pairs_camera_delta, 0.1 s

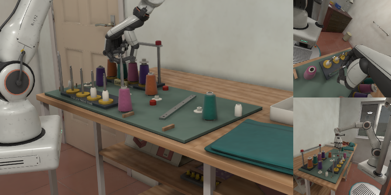R -98 -130 1527, 4 96 27, -97 -3 24, 0, tips 24 51 154, 26 79 156, 9 61 101, -14 57 90, -30 56 81. Base. Camera 466, -3 -96 -28

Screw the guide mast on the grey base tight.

position x=+0 y=-1 z=+0 rotation rx=-0.1 ry=+0.5 rz=+0.2 thumb thumb_x=+2 thumb_y=+15 thumb_z=-7 index index_x=+3 index_y=-14 index_z=-8 middle middle_x=+0 middle_y=+0 middle_z=-5 ring ring_x=+0 ring_y=+0 ring_z=-4 little little_x=+1 little_y=+1 little_z=-3
